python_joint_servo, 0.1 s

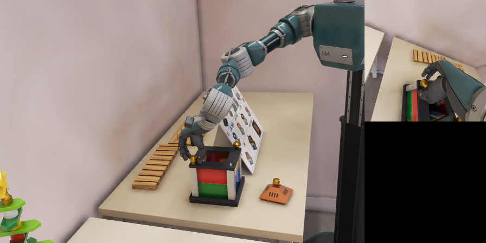R joints 72 4 -81 49 39 -103 119, 669 -57 161, 0 1 -100, 24 -97 -1, 37, tips 13 20 124, 24 72 125, 5 73 124, -10 40 62, -22 40 55. Torso joints 817. Base. Camera 1223 890 714, -45 -81 -36, -85 51 -9
arm.servo_j([1.259, 0.069, -1.406, 0.855, 0.685, -1.794, 2.074])
arm.gripper.move(0.037)
arm.move_thumb(0.013, 0.020, 0.124)
arm.move_index(0.024, 0.072, 0.125)
arm.move_middle(0.005, 0.073, 0.124)
arm.move_ring(-0.010, 0.040, 0.062)
arm.move_little(-0.022, 0.040, 0.055)
torso.move(0.817)
base.move(0.000, 0.000, 0.000)

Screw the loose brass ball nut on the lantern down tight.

arm.servo_j([1.259, 0.070, -1.405, 0.857, 0.685, -1.795, 2.075])
arm.gripper.move(0.036)
arm.move_thumb(0.015, 0.021, 0.125)
arm.move_index(0.023, 0.072, 0.125)
arm.move_middle(0.006, 0.073, 0.125)
arm.move_ring(-0.010, 0.040, 0.064)
arm.move_little(-0.021, 0.040, 0.057)
